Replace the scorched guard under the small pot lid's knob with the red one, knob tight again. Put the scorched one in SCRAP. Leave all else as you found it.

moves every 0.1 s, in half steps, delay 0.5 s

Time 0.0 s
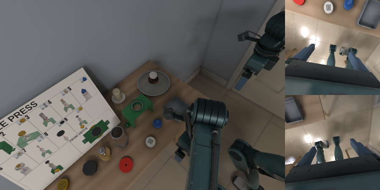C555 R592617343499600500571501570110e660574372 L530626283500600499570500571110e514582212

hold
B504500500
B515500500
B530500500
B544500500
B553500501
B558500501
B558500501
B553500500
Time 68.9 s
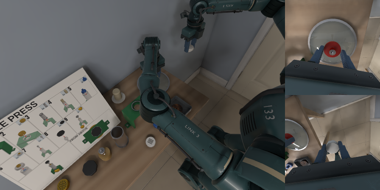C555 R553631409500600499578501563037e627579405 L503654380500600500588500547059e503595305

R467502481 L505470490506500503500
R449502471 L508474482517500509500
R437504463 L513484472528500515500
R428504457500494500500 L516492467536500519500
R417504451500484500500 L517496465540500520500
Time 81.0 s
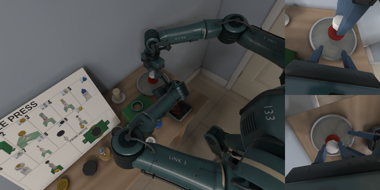C555 R504647381499600500559500420038e579587380 L510659367468573560588499547059e484599276

R499502501500614500500
R499502501500612500500e498486491
R499502501500614500500
R499502501500614500500
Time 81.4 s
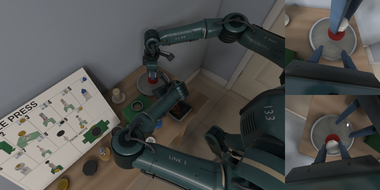C555 R504647381500600500479500402038e579586379 L510659367468573560588499547059e484599276

R499502501500612500500
R499502501500612500500
R499502501500614500500
R499502501500614500500
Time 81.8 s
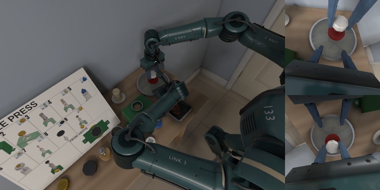C555 R504647381500600500413500451038e578584378 L510659367468573560588499547059e484599276

R499502501500614500500
R499502501500606500500
R499502501500566500500
R499502501500524500500
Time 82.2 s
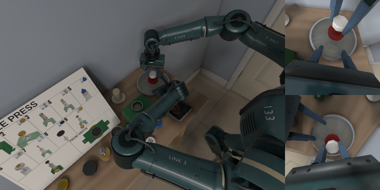C555 R504647381500600500406500533038e578582377 L510659367468573560588499547059e484599276

hold
hold
hold
hold
